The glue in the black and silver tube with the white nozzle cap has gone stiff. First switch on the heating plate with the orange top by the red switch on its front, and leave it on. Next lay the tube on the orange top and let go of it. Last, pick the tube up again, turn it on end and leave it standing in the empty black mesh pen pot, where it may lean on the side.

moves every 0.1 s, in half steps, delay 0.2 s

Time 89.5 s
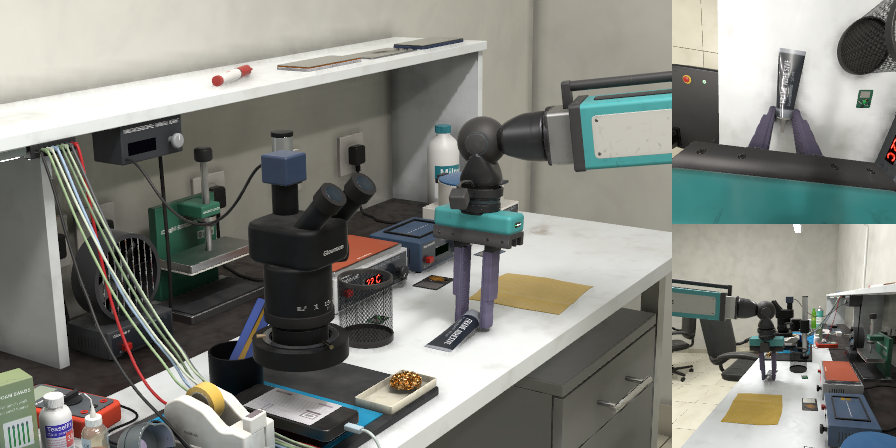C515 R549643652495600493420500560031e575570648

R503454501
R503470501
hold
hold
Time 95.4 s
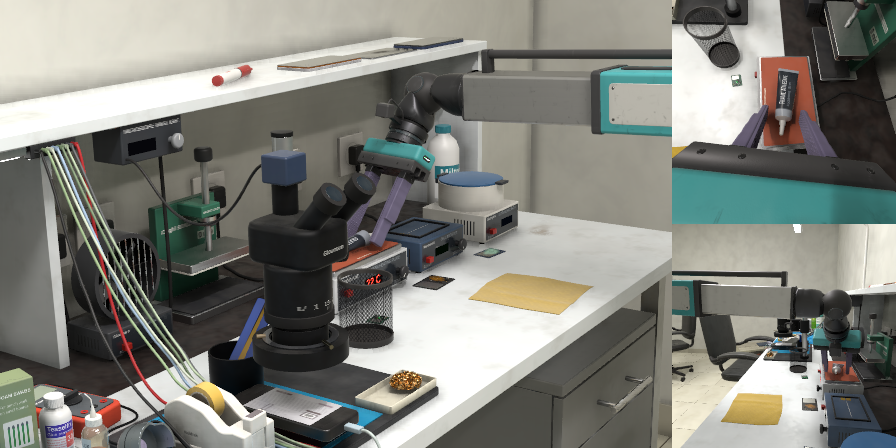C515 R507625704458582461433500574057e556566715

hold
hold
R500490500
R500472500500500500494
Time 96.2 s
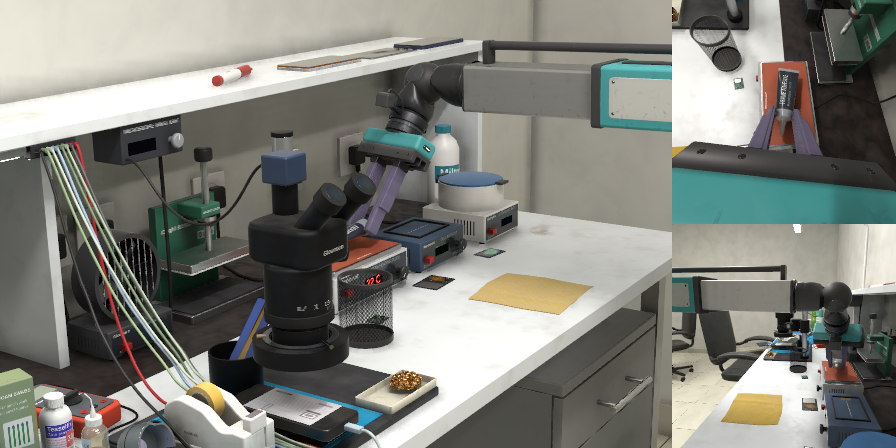C515 R508617704458582461433500574031e556560715

hold
R500500500
hold
R500498500
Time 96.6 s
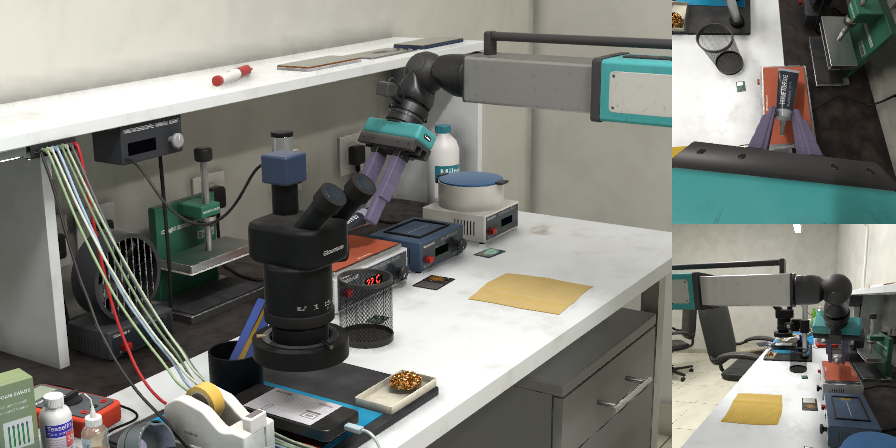C515 R508616704458582461433500574031e556558715

R498496496504496500500
R499492494509492500500
R498486488518486500500
R497482486523480501500
R495478482528476501500
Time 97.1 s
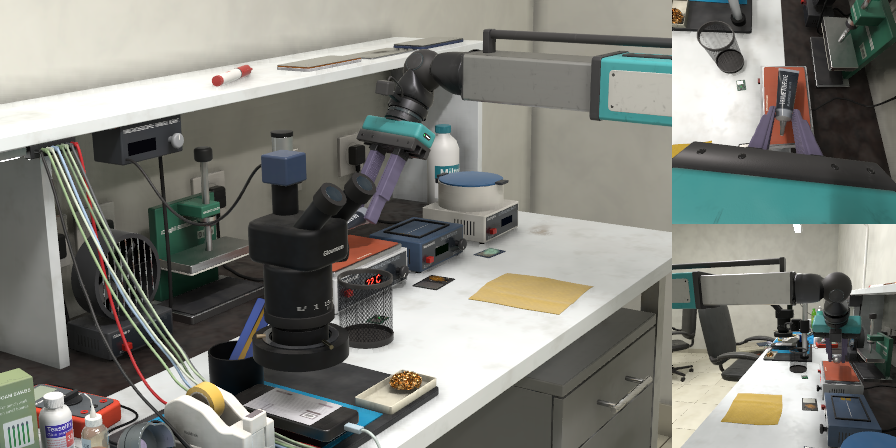C515 R508615704459584463430497571031e555555712

R494478480530474500500
R492478477530474500500
R491476475528474501500
R493476474528476501500
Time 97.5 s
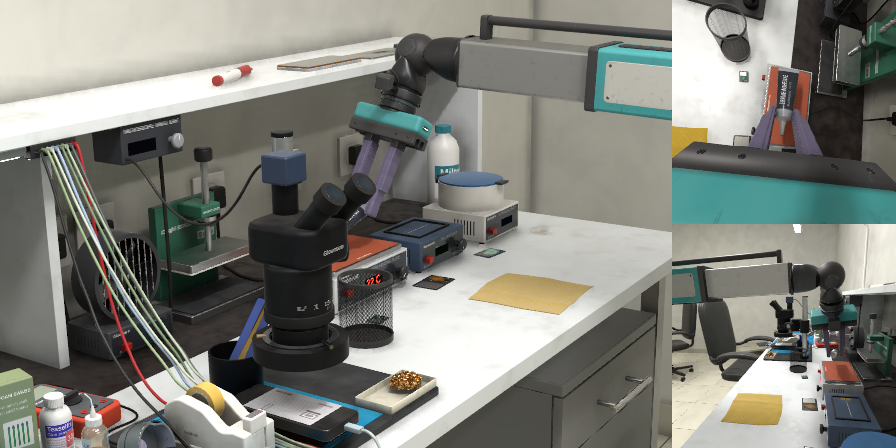C515 R506610699465591476417482553031e551548701

R492474472530476500500
R493474470530474500500
R492476468530474500500
R492478468528476501500
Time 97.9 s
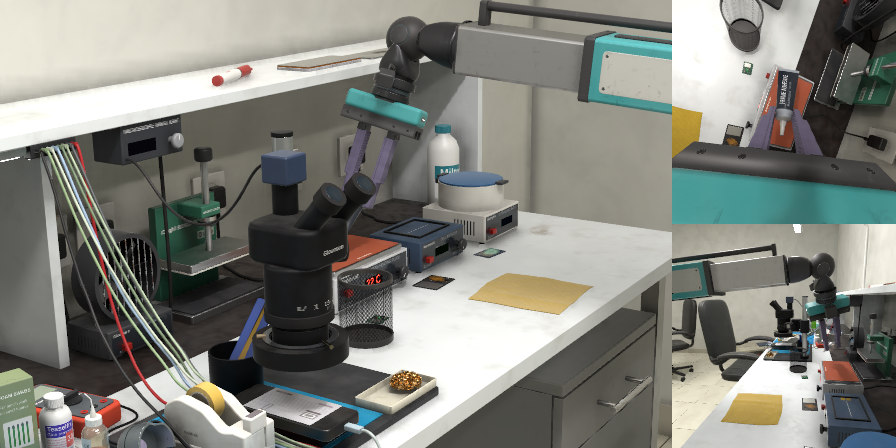C515 R505604693468594490409473532031e548541688

R494480467527476499500
R495480464527474499500
R491480462530474500500
R493480461530474500500
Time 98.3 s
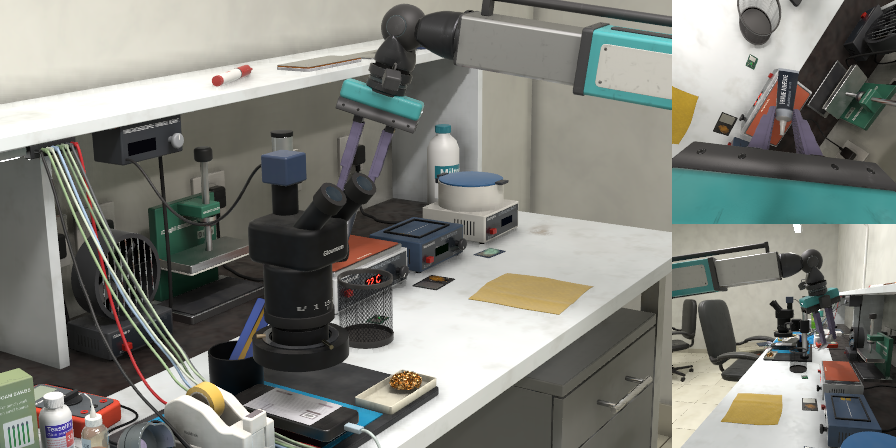C515 R504601687469595502406469512031e547537673

R495482457530476500500
R497484456528476501500
R498484454528474501500
R497486452528474501500
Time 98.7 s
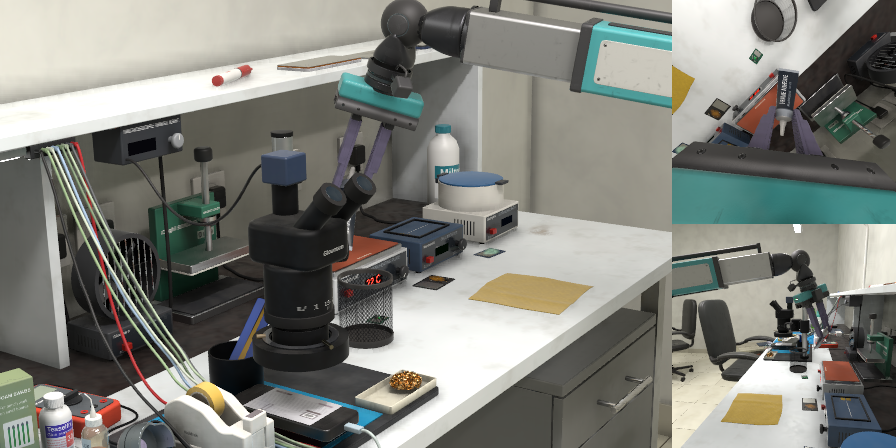C515 R502596678466592518406469484031e549536656

R497488452530474500500
R500490453530474500500
R501490452528476501500
R503492451528476501500
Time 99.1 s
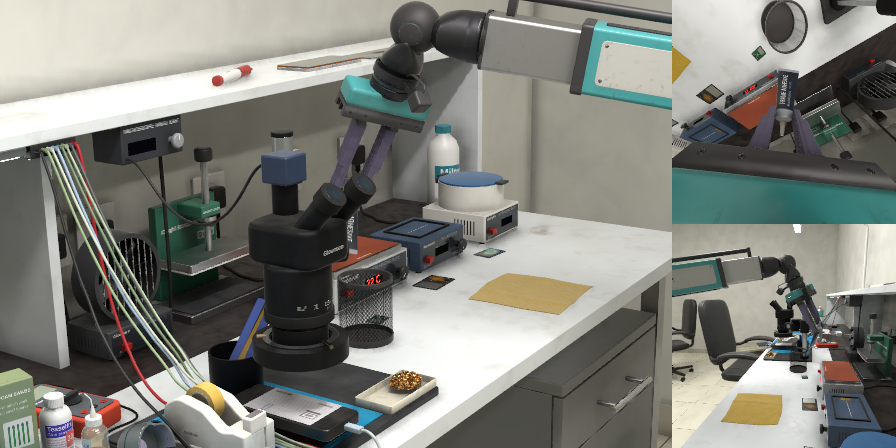C515 R502594668461587531412475460031e553537640

R505496450529474498500
R505496450529474498500
R503494451528476501500
R506494452528476501500
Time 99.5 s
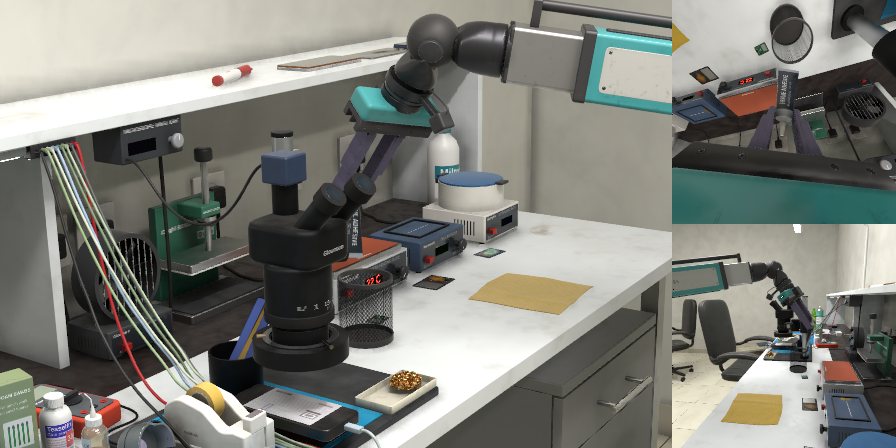C515 R503592657455580541421486440031e559540625

R509494452525476500500
R507498462519482501500
R503500476512488501500
R501500488506494499500
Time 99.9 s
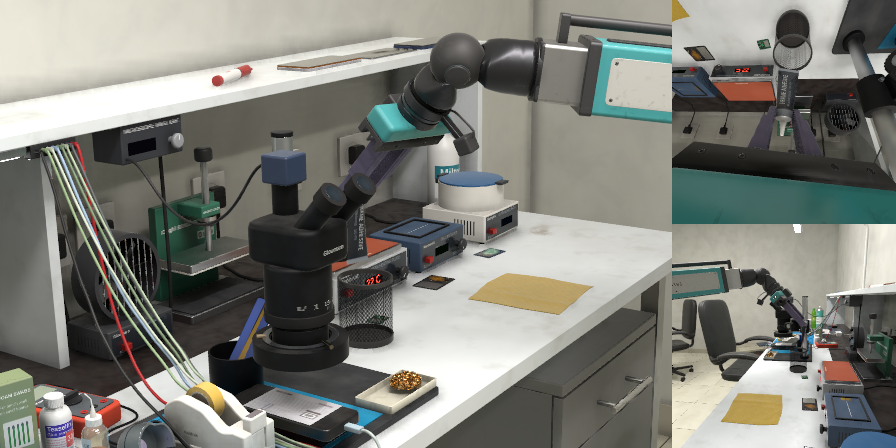C515 R504591648448572546431496428031e566545614

hold
hold
hold
R499516498
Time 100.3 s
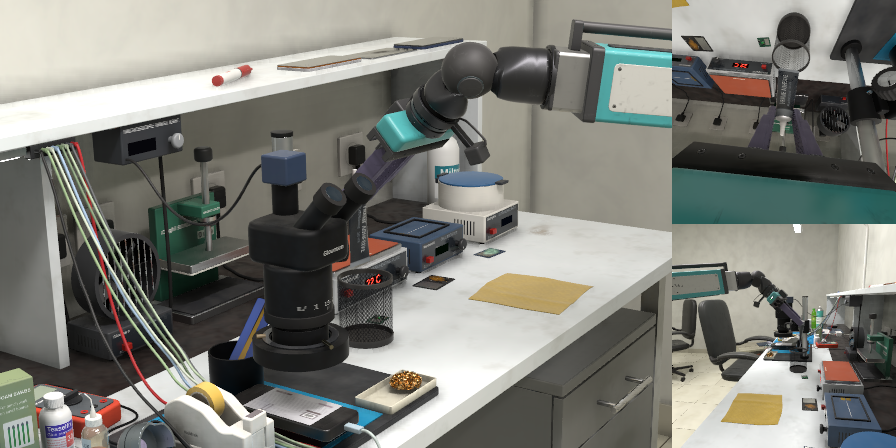C515 R504591646446570547434499425031e567545613

R501536497
R499558498
R500574500
R502580499
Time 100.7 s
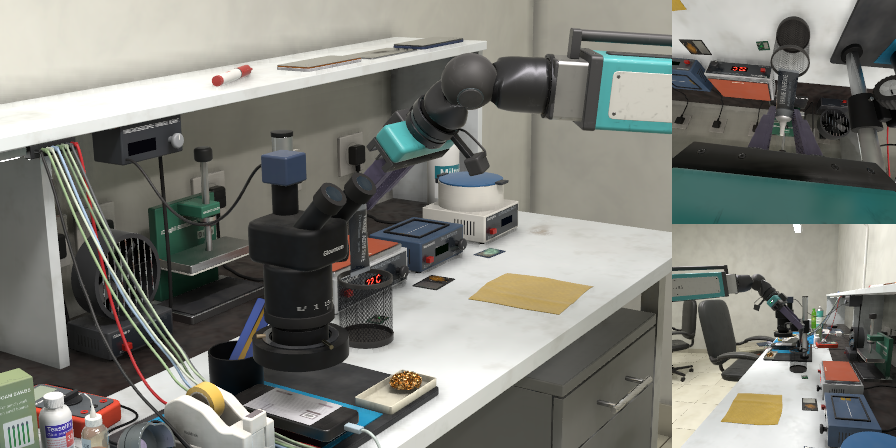C515 R504600646446570547434499425031e567551612

R502578499
R502566499
R499550498
R497532499
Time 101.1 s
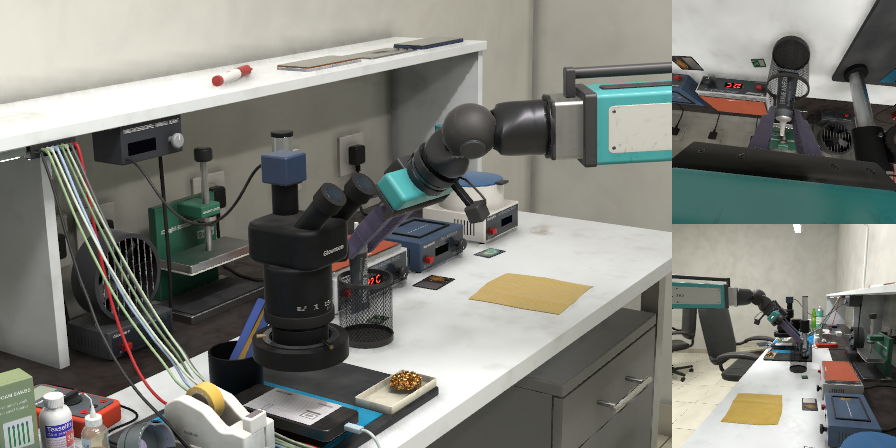C515 R504614646446570547434499425031e567564612

R498518501
R500506500
hold
hold
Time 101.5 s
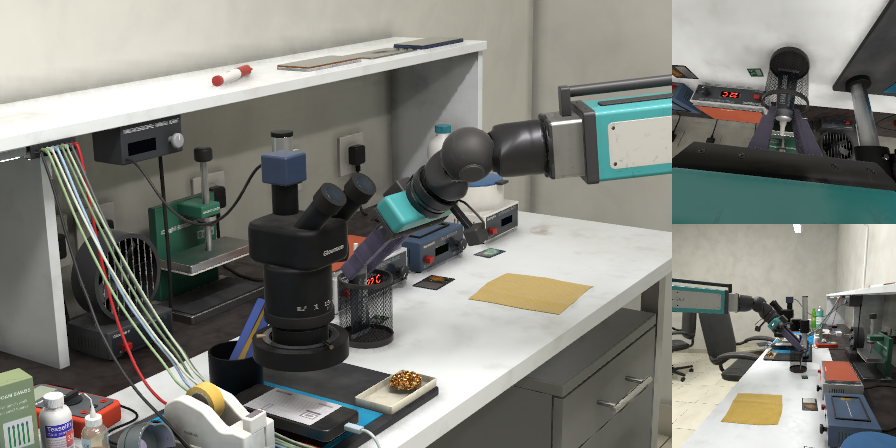C515 R504619646446570547434499425031e567568613

hold
R500500500500500500514
R500498500500500500508
hold
R500496500
R502484499
R502468499
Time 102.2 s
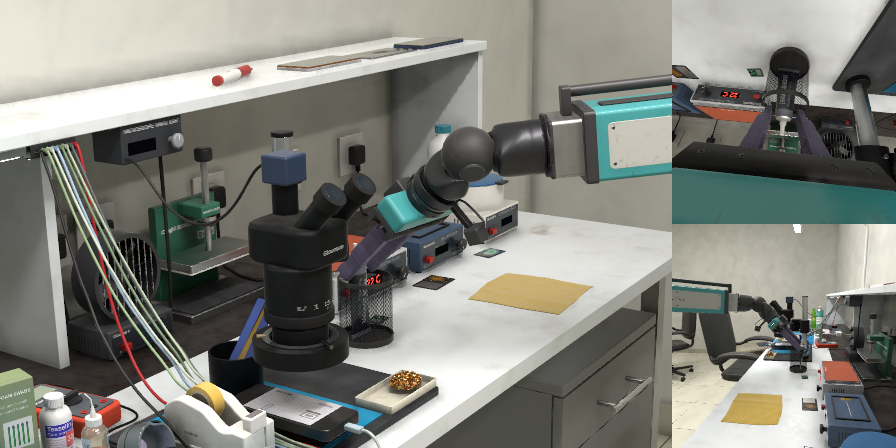C515 R504619646446570547434499425039e567568613

R502444499
R502426499500500500531
R499434498
R496456497
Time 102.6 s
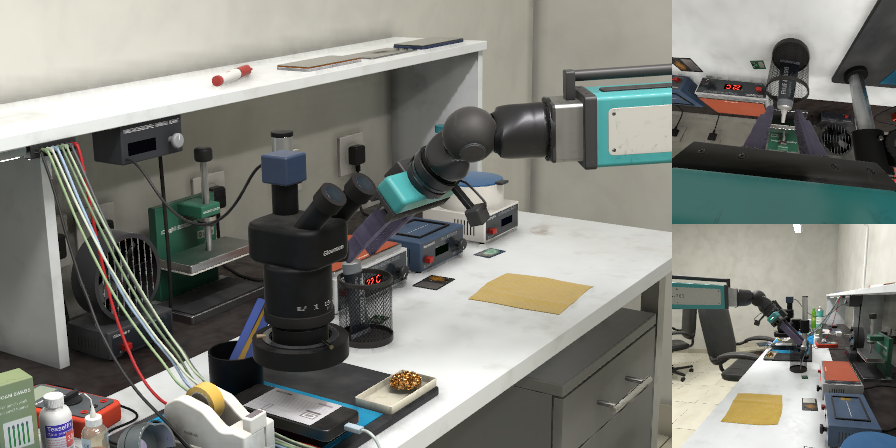C515 R505608646446570547434499425039e567559612

R497480499
hold
R500500500
hold
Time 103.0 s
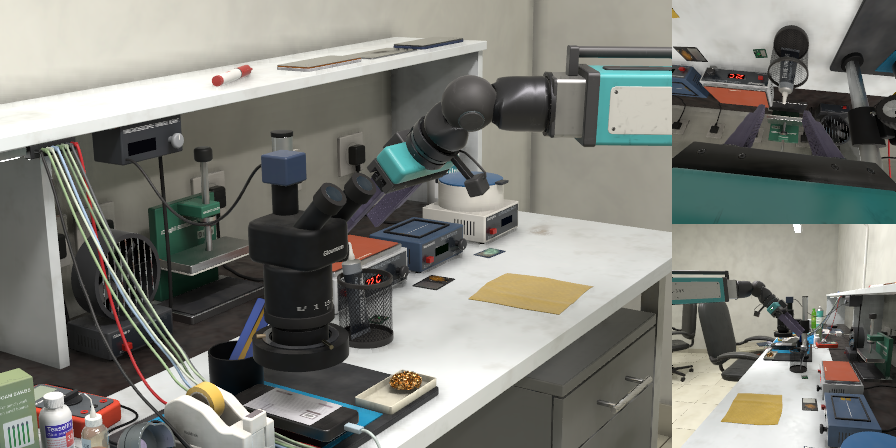C515 R504602646446570547434499425070e567554612

hold
hold
hold
hold
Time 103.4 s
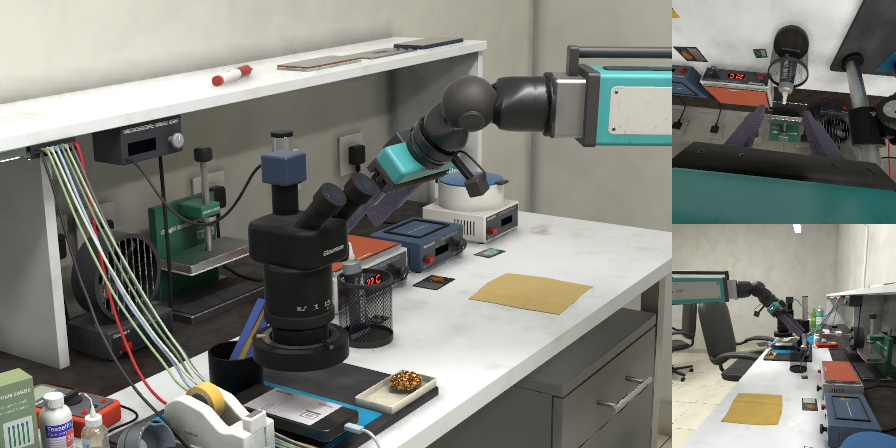C515 R504602645446570547434499425070e567554612

hold
hold
hold
hold
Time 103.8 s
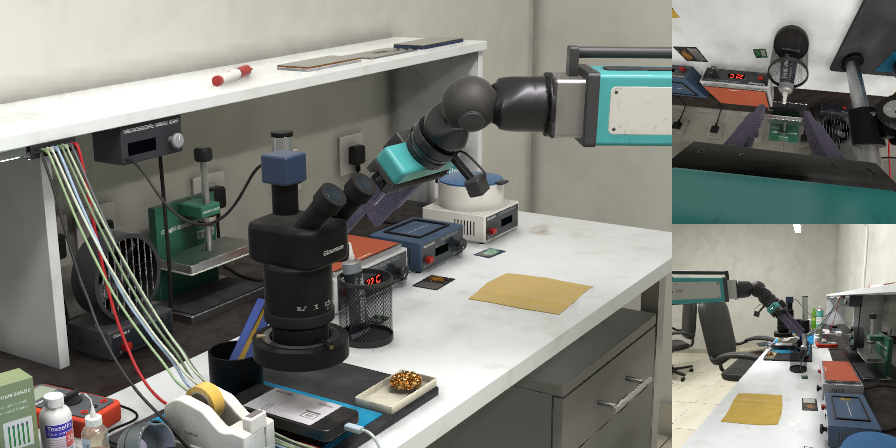C515 R504602645446570547434499425070e567554612

done
